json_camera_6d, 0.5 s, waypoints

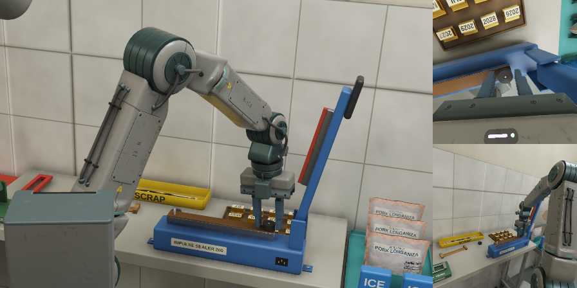R 116 175 1384, 5 94 34, 93 8 -36, 36. Base. Camera 1602, 5 -93 -36
{"arm": {"position": [0.116, 0.175, 1.384], "rotation": [0.369, -0.332, 0.868, 0.928, 0.083, -0.363], "gripper": 0.036}, "base": [0.000, 0.000, 0.000]}

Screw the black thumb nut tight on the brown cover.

{"arm": {"position": [0.116, 0.175, 1.383], "rotation": [-0.438, -0.283, 0.853, 0.897, -0.194, 0.397], "gripper": 0.000}, "base": [0.000, 0.000, 0.000]}
